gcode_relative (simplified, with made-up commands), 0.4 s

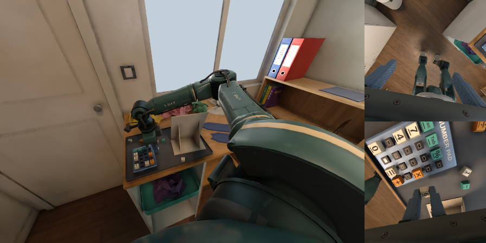R 438 -272 67, -8 -11 -99, 81 -58 0, 18. L 379 170 336, 0 0 -100, 0 -100 0, 110. Base. Head -48 36. Camera 87 -66 503, 54 -60 -59, -74 -67 0

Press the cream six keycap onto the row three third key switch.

T1 G91 G1 X19.0 Y42.2 Z-4.4 A-0.2 B0.2 C7.1 S14.8
